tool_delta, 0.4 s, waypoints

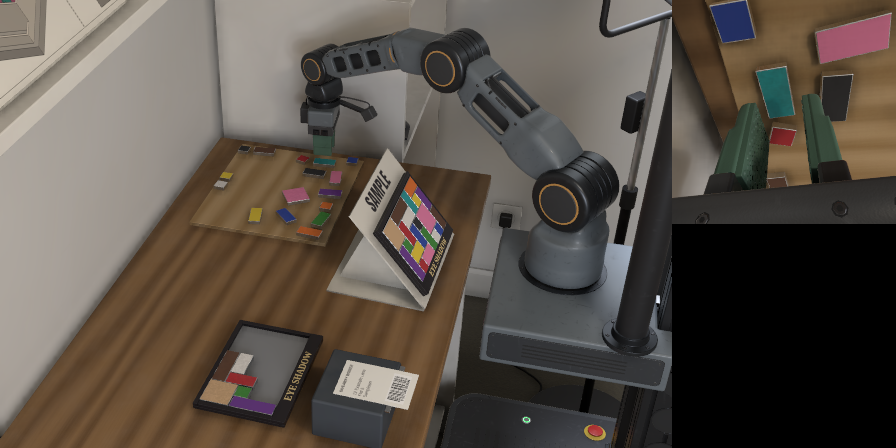R -20 1052 1816, 0 100 -1, -15 -1 -99, 27. Base. Camera 1111, 0 57 82, 100 -1 0

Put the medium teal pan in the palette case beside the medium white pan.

R501494536501499502500 B500500500
